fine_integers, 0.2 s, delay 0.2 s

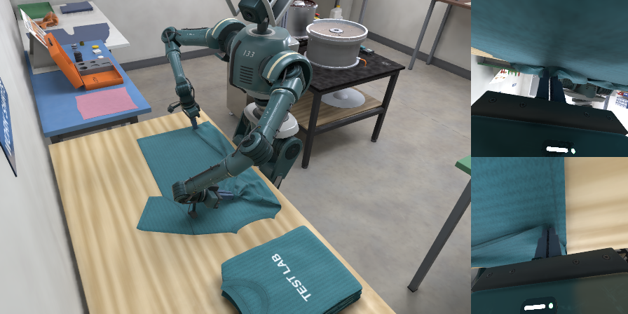R 232 -223 822, -21 3 -98, 0 -100 -3, 2. L 322 283 829, -88 0 -48, -1 -100 1, 5. Base. Camera 789 1113 1751, -40 -68 -61, -87 49 2
23195,-22308,82234,-30910,21,3205,186,32187,28301,82930,26976,-181,-16075,481,0,0,0

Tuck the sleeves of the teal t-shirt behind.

23196,-23497,82629,-29825,-151,3106,88,32190,28308,82927,26982,-180,-16073,611,-10,3,0
